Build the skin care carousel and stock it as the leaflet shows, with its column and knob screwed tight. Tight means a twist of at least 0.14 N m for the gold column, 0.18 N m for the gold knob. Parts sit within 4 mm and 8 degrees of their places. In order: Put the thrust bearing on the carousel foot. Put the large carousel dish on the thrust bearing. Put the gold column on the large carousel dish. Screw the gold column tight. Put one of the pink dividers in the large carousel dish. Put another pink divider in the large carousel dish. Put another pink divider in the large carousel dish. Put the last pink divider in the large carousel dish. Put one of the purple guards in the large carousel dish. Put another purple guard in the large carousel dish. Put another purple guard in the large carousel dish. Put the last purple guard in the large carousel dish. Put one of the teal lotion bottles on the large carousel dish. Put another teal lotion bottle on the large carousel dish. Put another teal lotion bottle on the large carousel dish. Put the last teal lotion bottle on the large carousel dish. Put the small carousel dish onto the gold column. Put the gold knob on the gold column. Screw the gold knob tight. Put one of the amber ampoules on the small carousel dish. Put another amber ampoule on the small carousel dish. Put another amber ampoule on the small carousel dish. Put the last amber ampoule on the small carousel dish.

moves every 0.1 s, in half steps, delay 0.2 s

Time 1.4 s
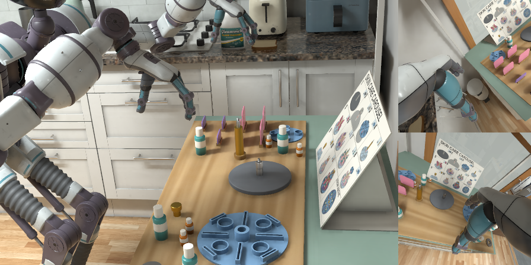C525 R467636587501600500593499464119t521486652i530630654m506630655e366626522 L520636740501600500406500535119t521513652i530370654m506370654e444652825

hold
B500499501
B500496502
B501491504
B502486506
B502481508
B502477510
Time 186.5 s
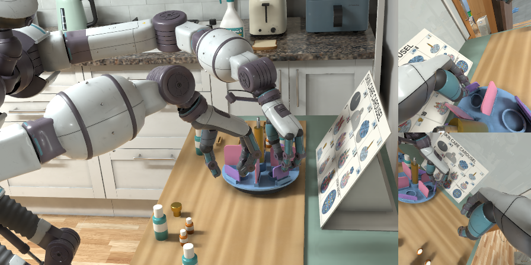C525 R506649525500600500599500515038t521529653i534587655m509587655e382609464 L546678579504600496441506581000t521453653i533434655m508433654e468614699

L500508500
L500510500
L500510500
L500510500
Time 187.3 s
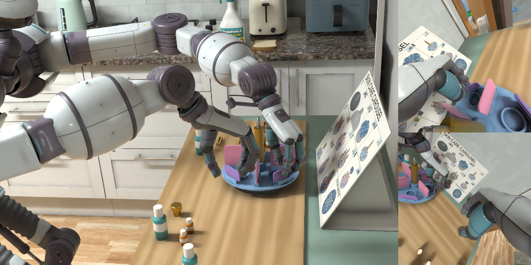C525 R506649525500600500599500515038t521529653i534587655m509587655e382609464 L546681579504600496441506581000t521453653i533434655m508433654e469616698

Lt500494498i500503499m500503499
Lt500499500i500501500m500501500
Lt500501500i500499500m500499500
hold
Lt500501500i500499500m500499500
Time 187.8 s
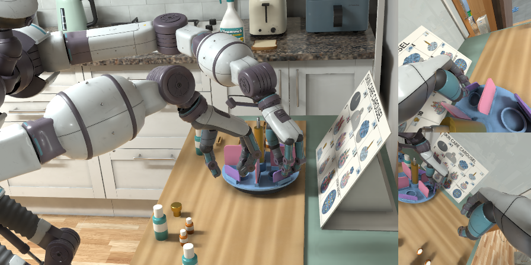C525 R506649525500600500599500515038t521529653i534587655m509587655e382609464 L546681579504600496441506581000t521454653i534434655m509433654e469616698

Li500499500m500498500
Lt500504500i500495500m500495500
Lt500506500i500492500m500494500
Lm500495500
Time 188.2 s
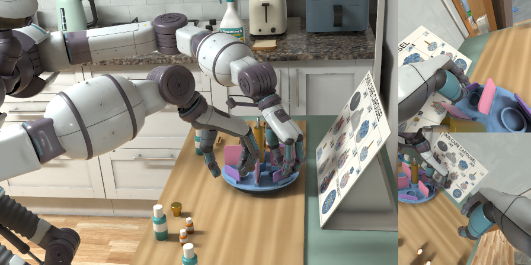C525 R506649525500600500599500515038t521529653i534587655m509587655e382609464 L546681579504600496441506581003t521455653i534432655m509431654e469616698

Lt500502500i500496500
Lt501499500
hold
L501490502
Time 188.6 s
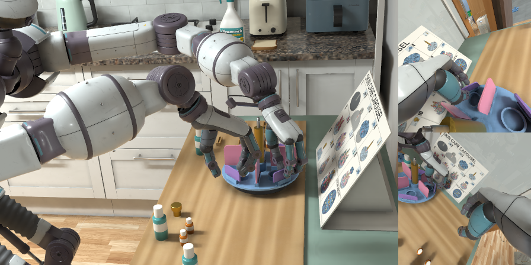C525 R506649525500600500599500515038t521529653i534587655m509587655e382609464 L546681579504600496441506581015t521461653i534425655m509425654e469616698

L501466504e499476503
L501440515500498500500e497464511
L502422531500496500500e494458525
L504424556501492502500e487460544
L508430580501490502500e482464561
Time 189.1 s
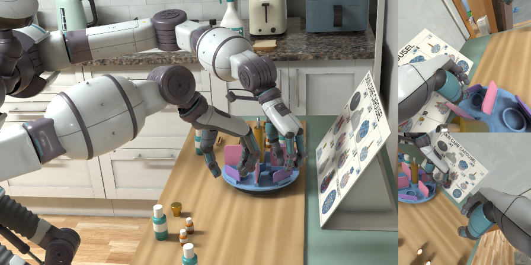C525 R507649525500600500599500515038t521529653i534587655m509587655e382609464 L546675580504600496441506580014t522459653i534425655m509425654e468612700

L509450596501488502500e478474573
L510470606503488501500e474482578
L513480609503486501500e474486574
L512494612501486502500e471494577
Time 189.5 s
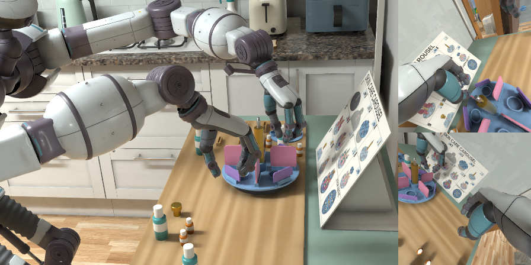C525 R506649525500600500599500515038t521529653i534587655m509587655e382609464 L547661595504600497435505576014t522459653i534425655m509425654e464605712

L511510608501486502500e470502573
L511516602501488502500e473504564
L509524590503490501500
L507530571503492501500
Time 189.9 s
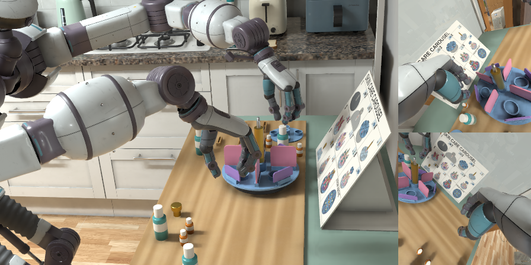C525 R506649525500600500599500515038t521529653i534587655m509587655e382609464 L549659618504600498428505569014t522459653i534425655m509425654e458604728

L504536551501494502500
L504536530501496502500
L503528516
hold
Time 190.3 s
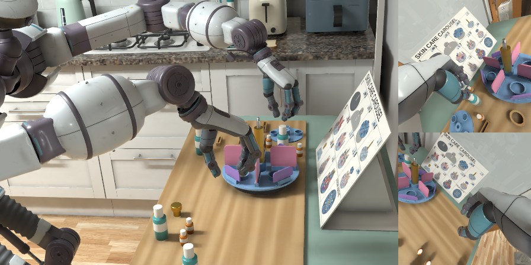C525 R506649525500600500599500515038t521529653i534587655m509587655e382609464 L550665634503600498424504564014t522459653i534425655m509425654e453607738

L501502502
hold
hold
Lt500502500i500498500m500498500
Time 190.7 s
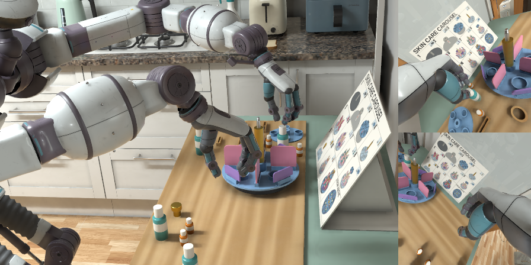C525 R506649525500600500599500515038t521529653i534587655m509587655e382609464 L550669636503600499423503564014t522459653i534425655m509425654e453609739

Lt500505500i500495500m500495500
Lt500507500i500494500m500493500
Li500495500
hold
hold
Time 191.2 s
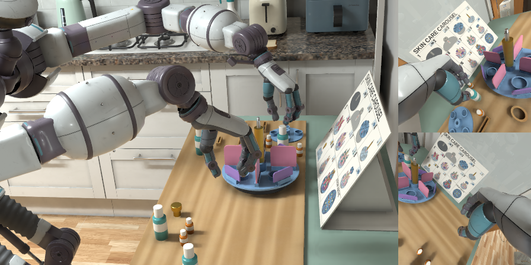C525 R506649525500600500599500515038t521529653i534587655m509587655e382609464 L550669636503600499423503564023t521463653i534420655m509420654e453609739

L500504500
L500518500
L503536501502500499500e501504497
L503540501e504508494
L502532499
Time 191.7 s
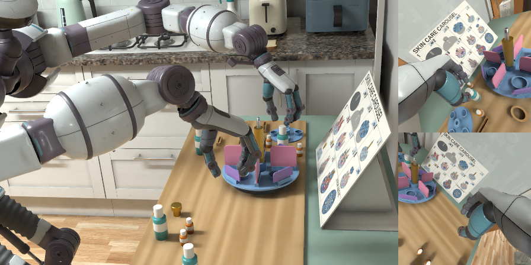C525 R506649525500600500599500515038t521529653i534587655m509587655e382609464 L550670636503600499423503564028t521466653i534418655m509417654e453609739

L498522501
hold
hold
hold
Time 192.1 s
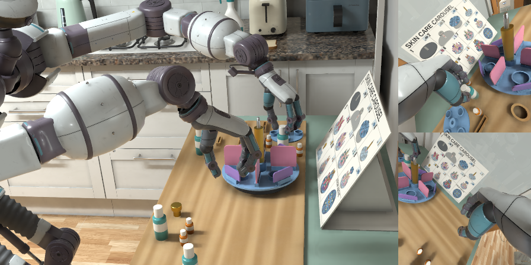C525 R506649525500600500599500515038t521529653i534587655m509587655e382608464 L551677636503600500423503564028t521466653i534418655m509417654e454611738

Lt500499500i500502500m500501500
Lt500495500i500506500m500504500
Lm500505500
Li500506500m500505500
Lt500497500i500506500m500505500
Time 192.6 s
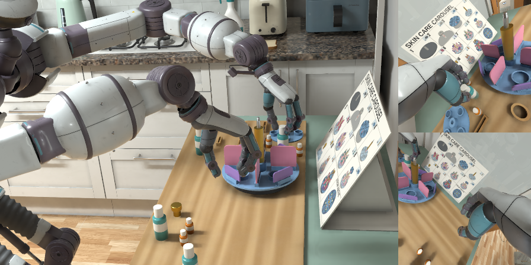C525 R506649525500600500599500515038t521529653i534587655m509587655e382608464 L551677636503600500423503564025t521465653i534420655m509419654e454611738

Lt500497500i500506500m500505500
Lt500501500m500505500
Lt500499500i499502499m501500500
Lt500495499i499503499m500500499
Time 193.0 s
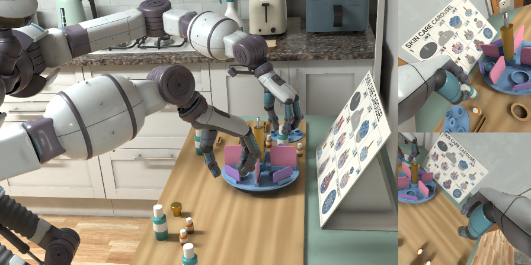C525 R506649525500600500599500515038t521529653i534587655m509587655e382608464 L551677636503600499423503564016t522462653i534426655m509424654e454611738

Lt501490498i499503499m500501499
L500498500t501489497i499505498m500503498
L500488500t501491497m500504498
L500476500t501491498i499507498m500505498
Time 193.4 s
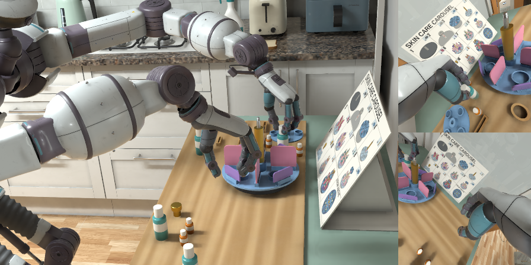C525 R506649525500600500599500515038t521529653i534587655m509587655e382608464 L551677636503600500423503564014t521461653i534427655m509425654e454611738

L500472500
L500476500
L500486500
L500494500
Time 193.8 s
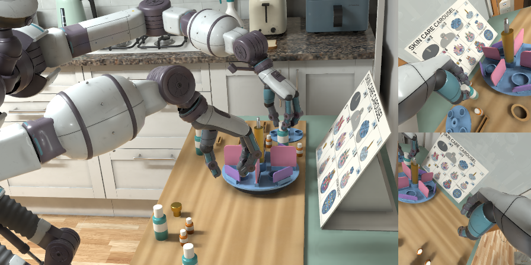C525 R506649525500600500599500515038t521529653i534587655m509587655e382608464 L551674636503600499423503564013t521461653i534428655m509426654e453610738

hold
hold
L497476492
L496454480e504474488
L490434457e511464475
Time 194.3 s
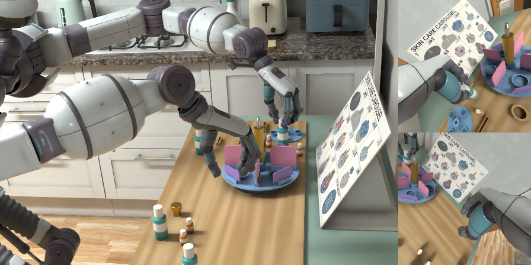C525 R506649525500600500599500515038t521529653i534587655m509587655e382608464 L551672636503600499423503564013t521461653i534428655m509426654e453609738

L483434436501500502500e513462464
L477442419e520462451
L476458411501500502500e523472444
L479480418501500502500e521484449
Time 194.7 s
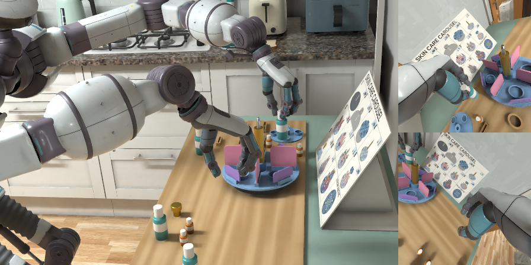C525 R506649525500600500599500515038t521529653i534587655m509587655e382609464 L549662630503600499423503564013t521461653i534428655m509426654e455603734

L482506432e517492456
L488526451501500502500
L491538467
L497542484
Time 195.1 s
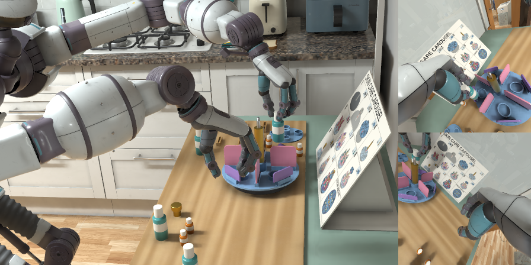C525 R506649525500600500599500515038t521529653i534587655m509587655e382608464 L544656612501600500423501564013t521461653i534428655m509426654e459599724

L498536494t502490497i499505498m499504499
L500520500
L500506500
hold
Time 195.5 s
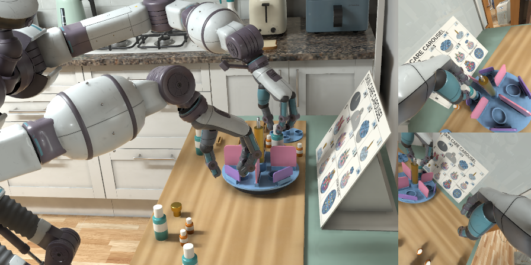C525 R506649525500600500599500515038t521529653i534587655m509587655e382609464 L543663607501600500423500564013t521461653i534428655m509426654e461602720

hold
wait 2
L500502500497500499500
L499506503499500496500
L499510503499500496500
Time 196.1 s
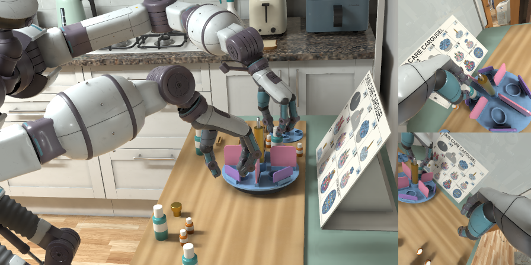C525 R506649525500600500599500515038t521529653i534587655m509587655e382609464 L543664607501600500423501564013t522460653i534428655m508426654e461603720

L500510500
L500510500499500498500
L500510500
L500510500
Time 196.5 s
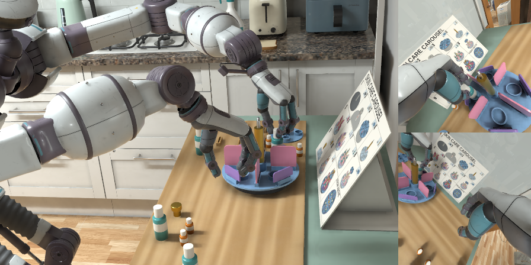C525 R506649525500600500599500515038t521529653i534587655m509587655e382609464 L543666607503600499423503564013t522460653i534428655m508426654e461604722

L500508500e501500497
L500508500e501500497
L500510500
hold
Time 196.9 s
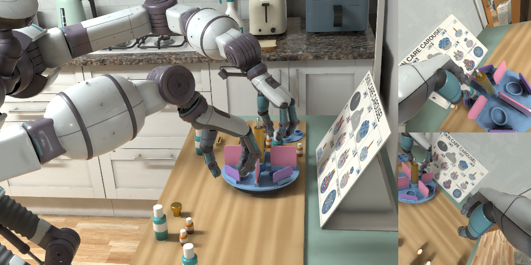C525 R506649525500600500599500515038t521529653i534587655m509587655e382609464 L543668607503600499423503564013t522460653i534428655m508426654e461605722

L501504502
hold
hold
hold
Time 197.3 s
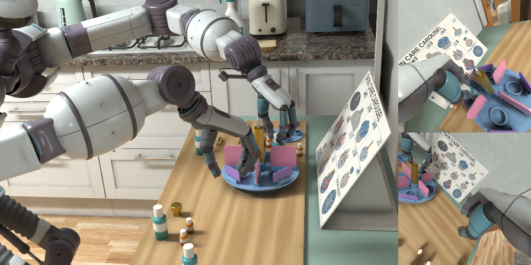C525 R506649525500600500599500515038t521529653i534587655m509587655e382608464 L544669607503600499423503564013t522460653i534428655m508426654e461605722

hold
Lt501495499i499503499m500502499
Lt500501500i500501500m500501500
Li500499500m500499500
hold
Lt500501500i500499500m500498500
Li500498500m500498500
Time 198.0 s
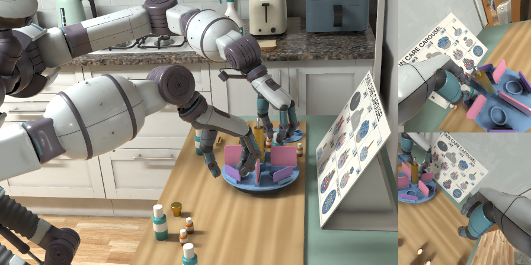C525 R506649525500600500599500515038t521529653i534587655m509587655e382608464 L543669607504600499423503564015t522462653i534427655m508426654e461605722

Lt500505500i500494500m500494500
Lt500505500i500491499m500494500
Li500493500
Lt500501500i500497500
L498488501t500499500
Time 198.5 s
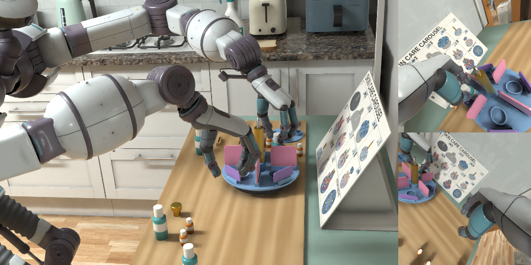C525 R506649525500600500599500515038t521529653i534587655m509587655e382608464 L544670607503600499423503564025t521466653i534421655m508420654e461605722

L494468502m501500500
L482454510e489472516
L463452523500498500500e480466534
L442456536500494500500e471468552
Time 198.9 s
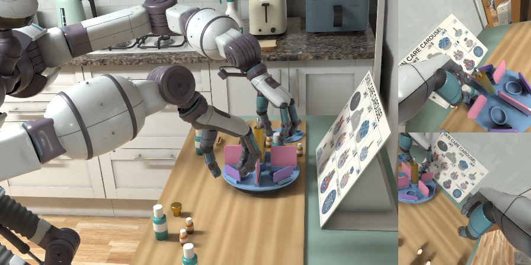C525 R507649525500600500599500515038t521529653i534587655m509587655e382609464 L543667607504600499423503564028t521466653i534418655m509418655e461604722

L425468548501494502500e465478565
L417476555501494502500e457480573
L413488561501492502500
L408500560501492502500
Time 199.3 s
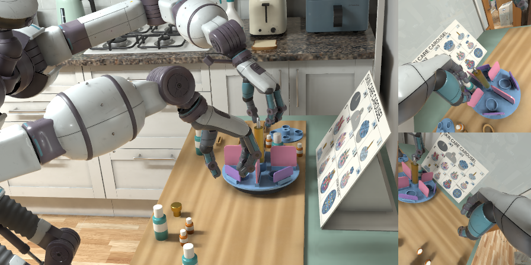C525 R506649525500600500599500515038t521529653i534587655m509587655e382609464 L532658614504600499421504561027t521466653i534418655m509418654e455598732

L410504560501492502500e450498572
L410514560501492502500
L412518559501492502500
L415524556503494503500
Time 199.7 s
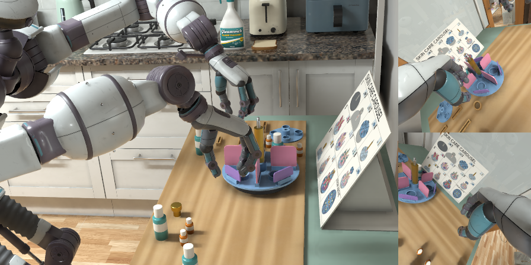C525 R506649525500600500599500515038t521529653i534587655m509587655e382609464 L514657626504600499418504557027t521466653i534418655m509418654e444597748

L422528551503494503500e453514556
L434532543501494502500e458514546
L446534535501496502500e466516537
L462534525e477516525
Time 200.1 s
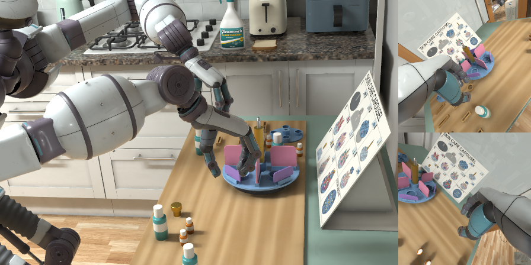C525 R506649525500600500599500515038t521529653i534587655m509587655e382609464 L496662638504600499415504552027t521466653i534418655m509418654e434600762

L478530516501498502500
L490526508
hold
hold
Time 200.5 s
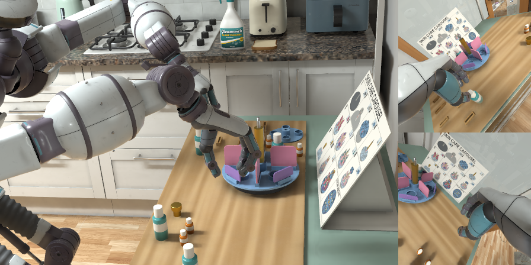C525 R506649525500600500599500515038t521529653i534587655m509587655e382609464 L487668644504600499414504550027t521466653i534418655m509418654e428604768

hold
L498516501m500499500
L498534501
L500538500
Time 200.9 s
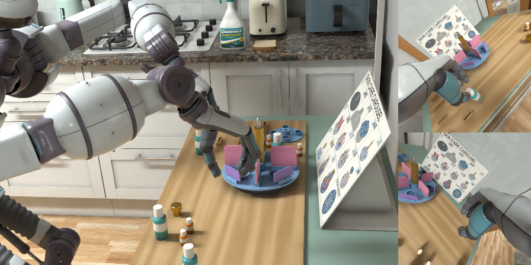C525 R506649525500600500599500515038t521529653i534587655m509587655e382609464 L487670644503600499413503550027t521466653i534418655m509418654e428605768

L500530500
L500516500
hold
hold
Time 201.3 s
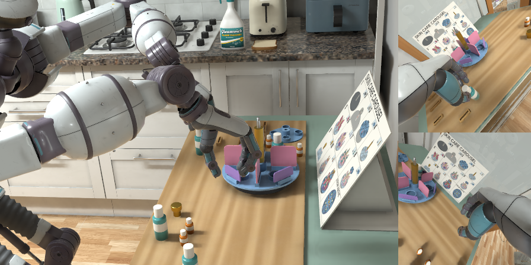C525 R506649525500600500599500515038t521529653i534587655m509587655e382609464 L487677644503600500413503550028t521466653i534418655m509417655e429608768

Lt500499500i499502500m500502500
Lt500495500i499506500m500505500
hold
Lt500496500i500506500m500505500
Lt500496500i500506500m500505500
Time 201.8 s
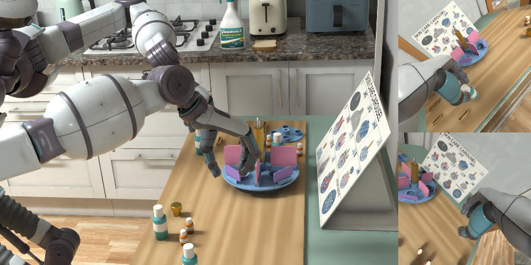C525 R506649525500600500599500515038t521529653i534587655m509587655e382609464 L487677644503600499413503550024t522465653i533420655m509419655e429608768

Lt500496500i500506500m500505500
Lt500501500i500501500m500506500
Lt500497499i500502499m499501499
Lt501493498i499503498m499502498
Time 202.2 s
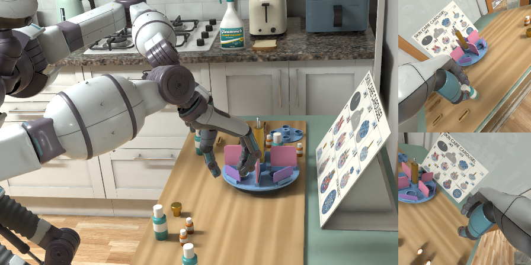C525 R506649525500600500599500515038t521529653i534587655m509587655e382609464 L487677644503600499413503550016t522461653i534426655m509425655e429608768

Lt501489497i499504498
L500498500t500492498
L500486500i500504499
L500474500m500503499
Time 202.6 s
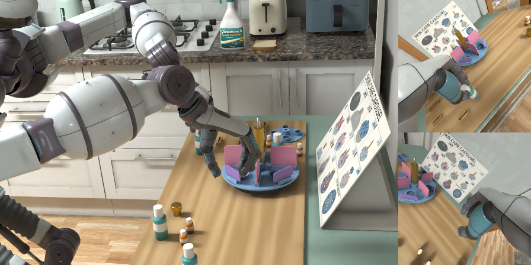C525 R506649525500600500599500515038t521529653i534587655m509587655e382609464 L487677644503600499413503550014t522461653i533427655m509426654e429608768

L500472500e497484499
L500478500e497480499
L500486500t501492498i499505499m500504499e499492498
Lt501491498e500500500
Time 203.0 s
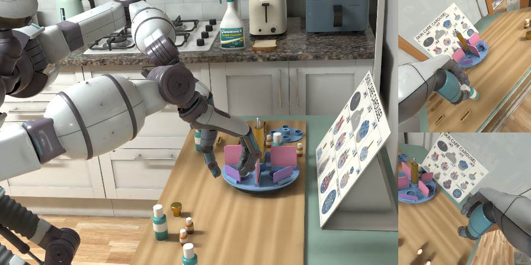C525 R506649525500600500599500515038t521529653i534587655m509587655e382608464 L487674644503600499413503550013t521460653i534427655m509425654e428606768

L500500500
Lm500504498
Li499505498
hold
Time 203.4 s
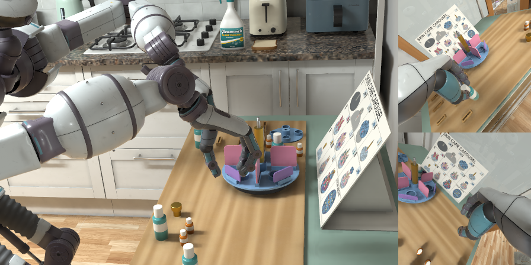C525 R507648525500600500599500515038t521529653i534587655m509587655e382608464 L487672644504600499413503550013t521460653i534427655m509426655e428605768

L501496497
L508476491500496500500
L517454482500494500500
L536440463500490500500e535462459
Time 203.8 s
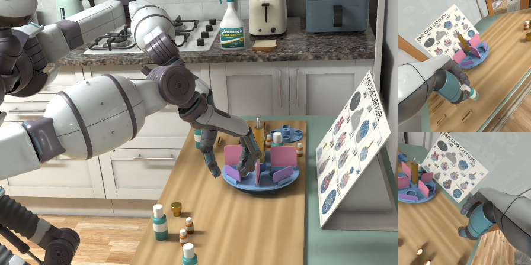C525 R506649525500600500599500515038t521529653i534587655m509587655e382608464 L487672644503600499413503550013t521460653i534428655m509426654e428605768

L553436444500484500500e552454436
L568440431499480498500e562454420
L574450425499478498500e565462411
L577464421499476498500e566468402
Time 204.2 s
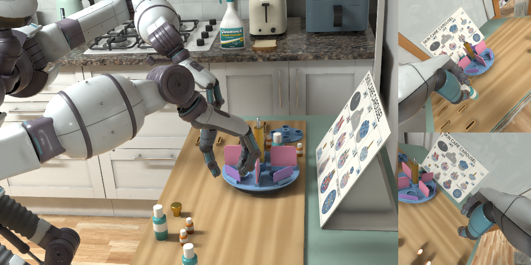C525 R506649525500600500599500515038t521529653i534587655m509587655e382609464 L492662639503600499411503545013t521460653i534428655m509426654e435599760

L577476421499476498500e562476401
L571496428499478498500e554486408
L560516440499480498500e544498422
L543536458499486496500
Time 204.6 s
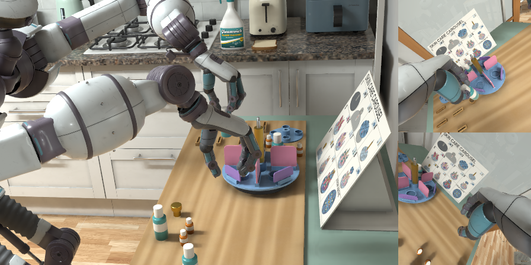C525 R506649525500600500599500515038t521529653i534587655m509587655e382608464 L510652621504600499404504527013t521460653i534428655m509426654e449592740

L526550477499492496500
L512548492
L504538499
L501522502
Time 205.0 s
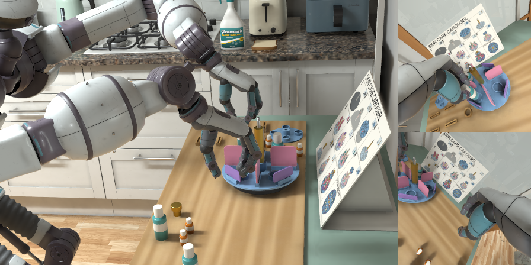C525 R506649525500600500599500515038t521529653i534587655m509587655e382609464 L519658611504600499402504517013t521460653i534428655m509426654e456594727

hold
hold
hold
L500502500
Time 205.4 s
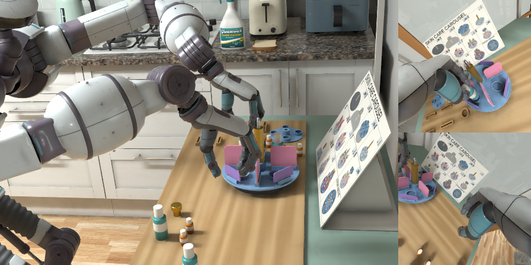C525 R506649525500600500599500515038t521529653i534587655m509587655e382609464 L520663611505600499402505517013t521460653i534428655m509426654e457597727

L501504502501500502500
L503508501e501494496
L503508501e501496496
L500508500
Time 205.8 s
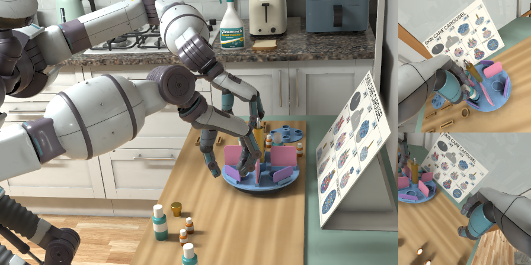C525 R506649525500600500599500515038t521529653i534587655m509587655e382609464 L520664611505600499402505517013t521460653i534428655m509426654e457597727

L499510503
L501508502
L500510500
L500510500
